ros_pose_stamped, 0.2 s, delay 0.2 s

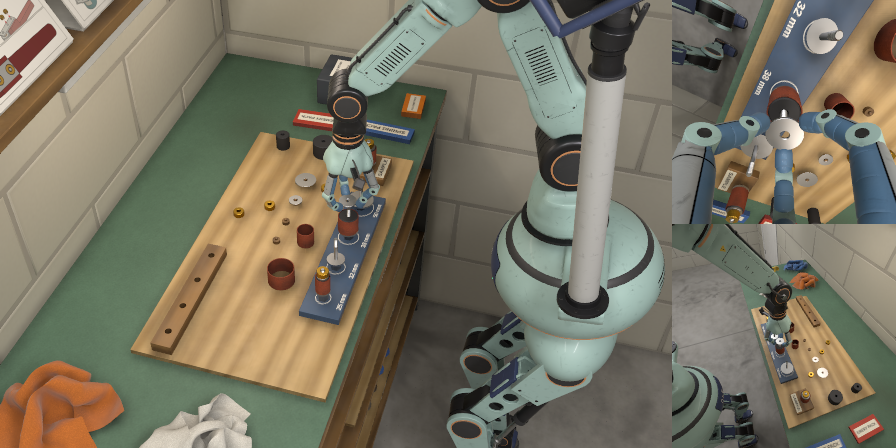R 377 74 133, -1 -1 -100, 100 -3 -1, 32, tips 0 -23 146, 21 12 146, -21 12 146. Base. Camera 49 1290 1268, 20 -69 -69, -96 -28 0
pose: {position: {x: 0.3775, y: 0.0741, z: 0.1331}, orientation: {x: -0.717, y: -0.697, z: 0.006, w: 0.001}}
gripper: {position: 0.0317}
thumb: {thumb_x: 0.0000, thumb_y: -0.0232, thumb_z: 0.1464}
index: {index_x: 0.0210, index_y: 0.0121, index_z: 0.1460}
middle: {middle_x: -0.0210, middle_y: 0.0119, middle_z: 0.1460}
base: {forward: 0.0000, left: 0.0000, turn_left: 0.000}

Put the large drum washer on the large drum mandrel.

pose: {position: {x: 0.3758, y: 0.0764, z: 0.1108}, orientation: {x: -0.717, y: -0.697, z: 0.005, w: 0.002}}
gripper: {position: 0.0169}
thumb: {thumb_x: 0.0000, thumb_y: -0.0176, thumb_z: 0.1443}
index: {index_x: 0.0148, index_y: 0.0086, index_z: 0.1436}
middle: {middle_x: -0.0144, middle_y: 0.0078, middle_z: 0.1436}
base: {forward: 0.0001, left: 0.0002, turn_left: 0.000}
